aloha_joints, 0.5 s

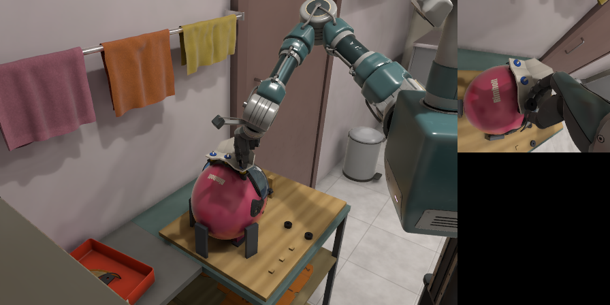R joints -52 132 36 128 72 -86 144, 436 -267 1087, 0 1 -100, 34 -94 -1, 24, tips 15 27 124, 24 66 126, 6 66 126, -10 42 57, -23 42 52. Torso joints 822. Base. Camera 330 646 1639, 14 -86 -50, -99 -16 0
[-0.904, 2.299, 0.630, 2.239, 1.252, -1.500, 2.521, 0.25, 0.015, 0.027, 0.124, 0.024, 0.066, 0.126, 0.006, 0.066, 0.126, -0.010, 0.042, 0.057, -0.023, 0.042, 0.052, 0.822, 0.000, 0.000, 0.000]

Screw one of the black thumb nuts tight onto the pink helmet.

[-0.670, 1.987, 0.385, 2.387, 0.838, -1.126, 1.755, 0.34, 0.015, 0.024, 0.124, 0.024, 0.071, 0.126, 0.006, 0.072, 0.126, -0.010, 0.042, 0.058, -0.022, 0.041, 0.053, 0.822, 0.000, 0.000, 0.000]
